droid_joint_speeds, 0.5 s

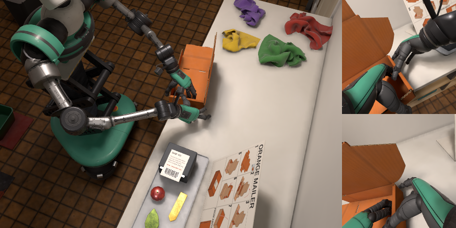R joints 70 39 -71 78 85 -36 62, 639 -50 852, -8 82 -56, 95 -11 -31, 96, tips 23 -22 119, 20 99 126, 4 132 119, -11 51 123, -18 34 83. L joints 49 13 -46 94 23 -78 52, 564 -37 841, -5 -28 -96, -100 5 4, 96, tips 16 9 123, 13 -98 125, 3 -107 125, -13 -107 122, -28 -104 102. Torso joints 214. Base. Camera 819 -864 2073, -18 51 -84, 94 34 0

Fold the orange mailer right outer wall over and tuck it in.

[0.08, -0.10, 0.01, -0.15, 0.13, -0.26, 0.01, 0.00, 0.000, 0.000, 0.000, 0.000, 0.000, 0.000, 0.000, 0.000, 0.000, 0.000, 0.000, 0.000, 0.000, 0.000, 0.000, 0.01, -0.03, -0.01, -0.03, -0.01, 0.00, 0.00, 0.15, 0.000, 0.000, 0.000, 0.000, 0.000, 0.000, 0.000, 0.000, 0.000, 0.000, 0.000, 0.000, 0.000, 0.000, 0.000, 0.000, 0.000, 0.000, 0.000]
